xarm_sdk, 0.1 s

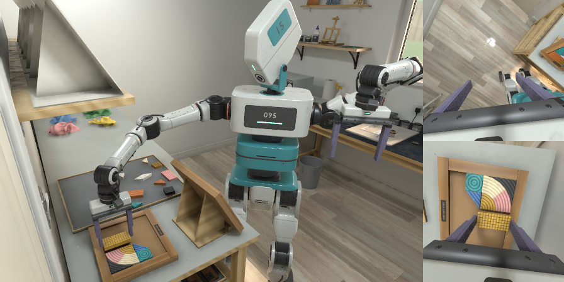R 539 -509 65, 0 0 -100, 66 -75 0, 94. L 340 280 382, 0 0 -100, 0 -100 0, 128. Base. Camera 1253 -22 804, -90 -17 -41, -19 98 1
right.set_servo_cartesian([538.7, -509.4, 64.7, 179.9, -0.1, 41.5])
right.set_gripper_position(624)
left.set_servo_cartesian([339.7, 280.4, 382.2, -180.0, 0.0, 0.0])
left.set_gripper_position(850)
base.move(0.0, 0.0, 0.0)

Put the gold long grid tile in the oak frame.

right.set_servo_cartesian([538.0, -508.7, 60.7, 179.9, -0.1, 41.5])
right.set_gripper_position(558)
left.set_servo_cartesian([339.7, 280.5, 382.2, -180.0, 0.0, 0.0])
